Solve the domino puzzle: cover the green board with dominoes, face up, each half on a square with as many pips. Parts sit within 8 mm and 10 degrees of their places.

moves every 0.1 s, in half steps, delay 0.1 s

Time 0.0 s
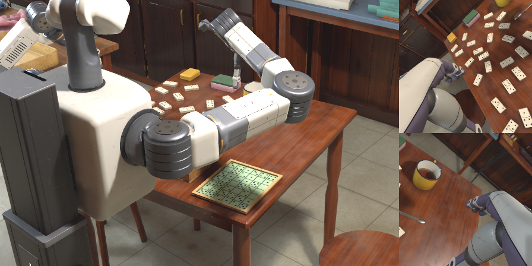C529 R527689667500600500568500573096t515488623i521606624m504606625r487607622l472604602e545660575 L403685686500600500432500427096t515512623i521394624m504394625r487393622l472396602e326688645

hold
Lm500502500
Li498500500m500519499r500511501l500502501
Li496500500m500544485r500542494l502524507
Li495500500m502555462r502563467l506554496
Lm502541456r503551448l507561468
Li498500500m502518469l505539455
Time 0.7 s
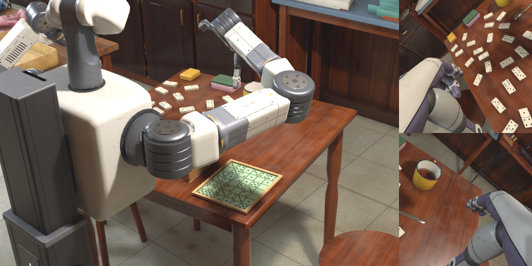C529 R527689667500600500568500573096t515488623i521606624m504606625r487607622l472604602e545660575 L403685686500600500432500427076t515512623i517395624m505447599r488449603l476437606e326688645

Ll501511465
Lm500501494l500499484
Lm500500495r500499495l500499494
R500496500 L500496500l501500497
R500486500e500486500 L500486500e500486500
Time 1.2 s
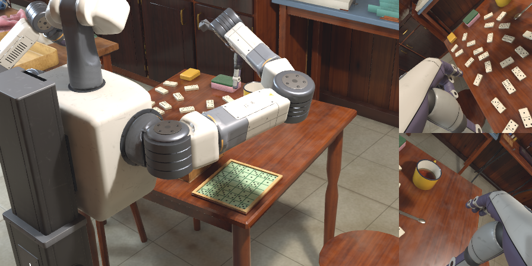C529 R527689667500600500568500573096t515488623i521606624m504606625r487607622l472604602e545660575 L403685686500600500432500427072t515512623i516395624m506457575r490460568l478461561e326688645

R500472500e500472500 L500472500r500500499e500472500
R500460500e500460500 L500460500e500460500
R500450500e500454500 L500450500e501454503
R500442500e499448502 L500442500e502448505
R500448500e500448500 L500448500e501450503
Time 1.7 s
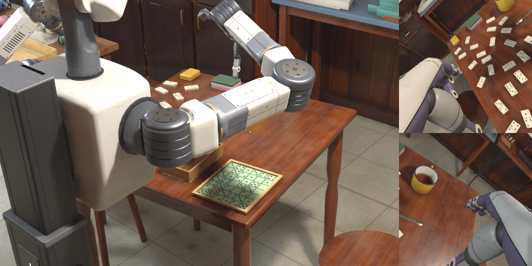C529 R527680667500600500568500573096t515488623i521606624m504606625r487607622l472604602e545653575 L403676686500600500432500427072t515512623i516395624m506456574r490460566l479461560e326681646

R500454500e500452500 L500454500e498452499
R500454500e500454500 L500454500e500454500
R500452500e500454500 L500454500e500454500
R500454500e500454500 L500454500e500454500
R500456500e500456500 L500458500e499456497
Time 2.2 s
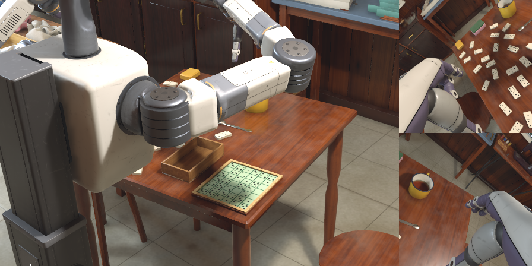C529 R527668667500600500568500573096t515488623i521606624m504606625r487607622l472604602e545640575 L403664686500600500432500427072t515512623i516395624m506456574r490460566l479461560e327668646

R500452500e500452500 L500452500e500452500
R500452500e500452500 L500452500e500452500
R500454500e500454500 L500454500e500454500
R500458500e501456498 L500458500e499456497
R500464500e501458498 L500464500e497460494
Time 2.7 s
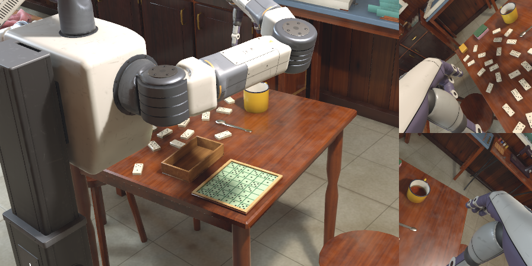C529 R527656667500600500568500573096t515488623i521606624m504606625r487607622l472604602e545629575 L403652686500600500432500427072t515512623i516395624m506456574r490460566l479461560e327657646

R500476500e501470498 L500476500e498470492
hold
R500498500 L500496500
hold
hold
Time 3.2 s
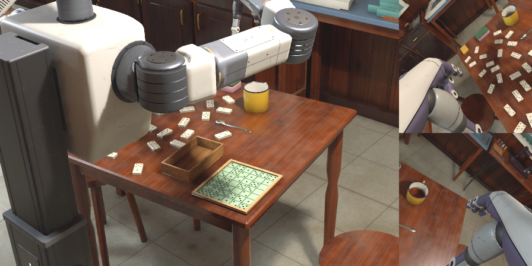C529 R527652667500600500568500573096t515488623i521606624m504606625r487607622l472604602e545623575 L403648686500600500432500427072t515512623i516395624m506456574r490460566l479461560e326651645

hold
hold
B500501497
L500500500 B500505490
B500510480
B500515470
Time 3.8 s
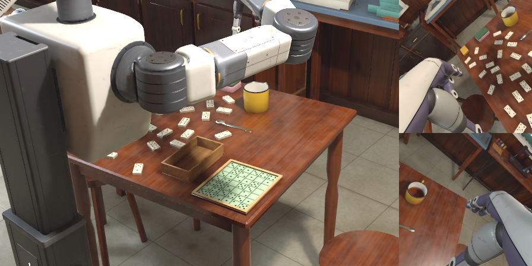C529 R528652666500600500569500572096t515488623i521606624m504606625r487607622l472604602e545623574 L404648686500600500431500428072t515512623i516395624m506456574r490460566l479461560e327651647

B499519461
B499523452
B498527444
B496531437
B494535430
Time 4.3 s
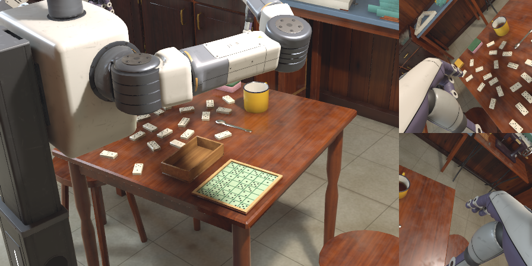C529 R536652656500600500579500561096t515488623i521606624m504606625r487607622l472604602e539623562 L418648695500600500420500439072t515512623i515395624m506456574r490460566l479461560e335651668

B491538426
B489539423
B487540421
B484539420
B482537421
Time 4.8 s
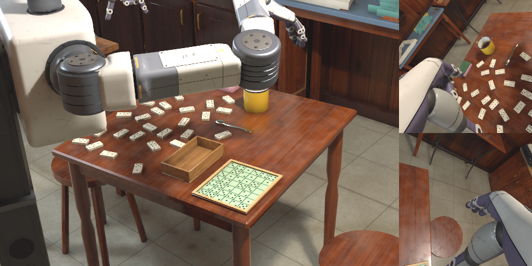C529 R544652630500600500594500533096t515488623i521606624m504606625r487607622l472604602e514623538 L443648704500600500406500467072t515512623i515395624m506456574r490460566l479461560e358650706

B480535422
B479532425
B478530428
B479526434
B480522441
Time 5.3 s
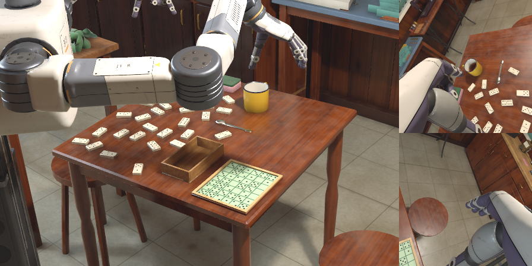C529 R539652603500600500600500508096t515488623i521606624m504606625r487607622l472604602e490623523 L461648701500600500400500492072t515512623i515395624m506456574r490460566l479461560e377650723

B482518448
B484514456
B487510465
B491507474
B495504485
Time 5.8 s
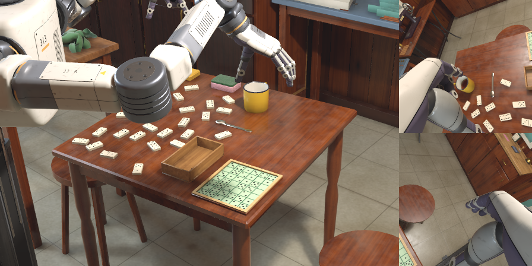C529 R529652582500600500599500488096t515488623i521606624m504606625r487607622l472604602e464623513 L471648693500600500401500512072t515512623i515395624m506456574r490460566l479461560e394651731

hold
hold
hold
hold
hold
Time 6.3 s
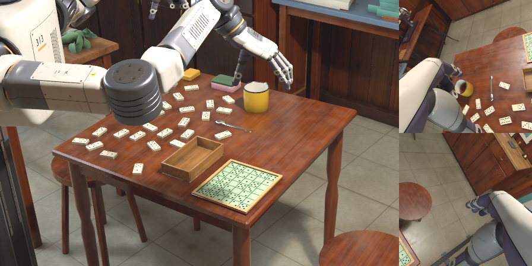C529 R528652580500600500599500486096t515488623i521606624m504606625r487607622l472604602e463623512 L472648692500600500401500514072t515512623i515395624m506456574r490460566l479461560e395651731

hold
hold
L499504502500502500500t500499500i500501500
L496520507500510500500t500488501i500511501
L491540516500518500500t500488501i500512501
L484566528500522500500t500485501i500515501
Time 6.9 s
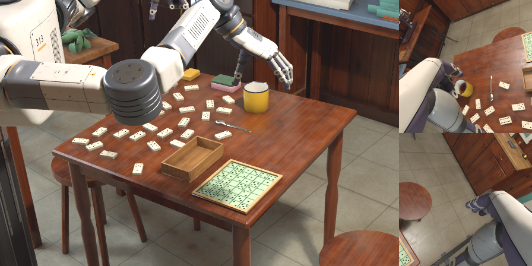C529 R528652580500600500599500486096t515488623i521606624m504606625r487607622l472604602e463623512 L472649692500600500401500516066t515509624i516398625m506456574r490460566l479461560e394652731

L479588537500524500500t500487500i500512500
L475608543498524499500t500489501i500512501m500500499r500500499l500500499
L473620547500524500500t500496500i500504500m501500500e419564445
L472624549501524498500t500488499i500511499m500500499e423552445
L471622550501524498500t501477496i501522496m500500497r500500497l500500498
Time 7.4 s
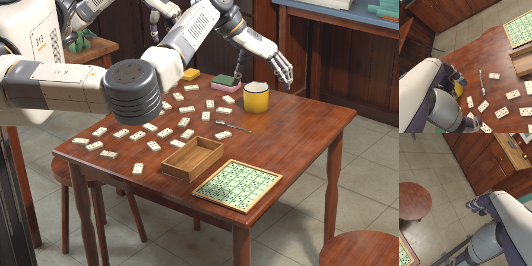C529 R528652580500600500599500486096t515488623i521606624m504606625r487607622l472604602e463623512 L467672701500600499407500536038t515490625i516418626m506456574r490460566l479461559e378669720

L471622550501524498500t500501500i500497500m500500501r500500501l500500501
L471624550500526500500i499489501r500500501l500500501
L472624549500526500500m500500502
L472622549501524498500
L472624549501524498500t500502500i500499500
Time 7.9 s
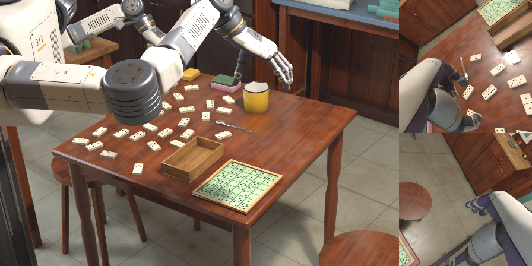C529 R528652580500600500599500486096t515488623i521606624m504606625r487607622l472604602e463623512 L460703714501600499416501555036t515488625i515418625m506457574r490460566l479461560e366677710

L472620549501524498500
L477602544501524498500
L481584538501524498500
L488558525502522501500
L492540514502520501500
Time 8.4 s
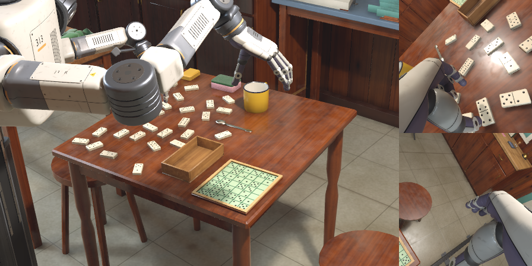C529 R528652580500600500599500486096t515488623i521606624m504606625r487607622l472604602e463623512 L454730725502600498429503571038t515490625i515417625m506457574r490460566l479461560e367680707

L497518505
hold
L500500500
hold
hold
L499516497
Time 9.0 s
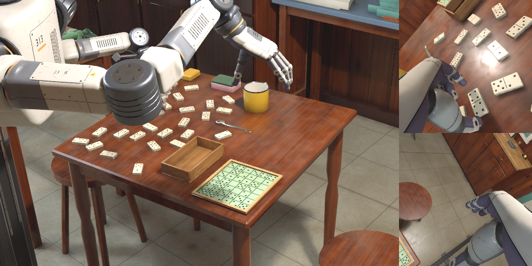C529 R528652580500600500599500486096t515488623i521606624m504606625r487607622l472604602e463623512 L453736727501600499436502577038t515490625i515417625m506457574r490460566l479461560e370680708

L499530497
L499532497
L500522500t500495500i500505500
L500514500
Li500505500
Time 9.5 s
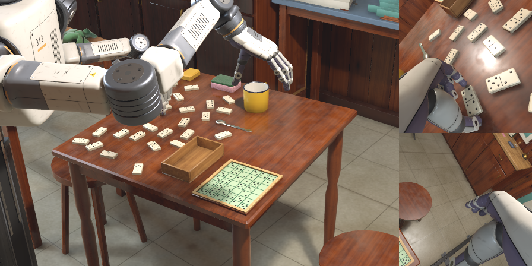C529 R528652580500600500599500486096t515488623i521606624m504606625r487607622l472604602e463623512 L452741726501600499436502577035t515488625i515419625m506457574r490460566l479461560e371682707

L500502500t500496500i500505500
hold
Li500501500
Li500503500
Lt500492499i501508499m500500498r500500498l500499498
L500494500t500488498i501512498m500500497r500500497l501500497
L500480500m500500497l501500497
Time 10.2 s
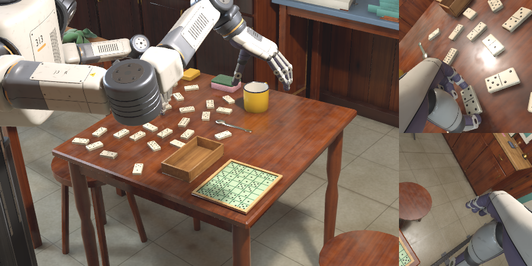C529 R528652580500600500599500486096t515488623i521606624m504606625r487607622l472604602e463623512 L452742726501600499436501577030t515485625i515424625m506457573r490460565l479461559e371682707

L507462492498498499500t501487498i501512498m500500497r500500497l501499497
L518450476499496497500m500500497r500500497l501500498
L538452450498494499500m500500497r500500497l500500498
L559464421500494500500m500500497r500500497l500500498
L577478401500492500500
